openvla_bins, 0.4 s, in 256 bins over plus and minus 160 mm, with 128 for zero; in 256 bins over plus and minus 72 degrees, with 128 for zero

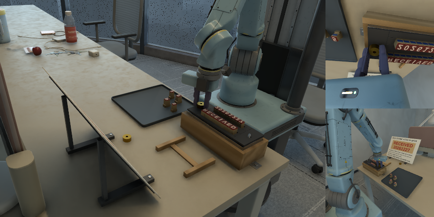R 127 -14 805, -4 87 49, 83 31 -47, 23. Camera 1211, 5 -87 -49

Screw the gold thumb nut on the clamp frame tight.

121 129 125 125 203 171 67
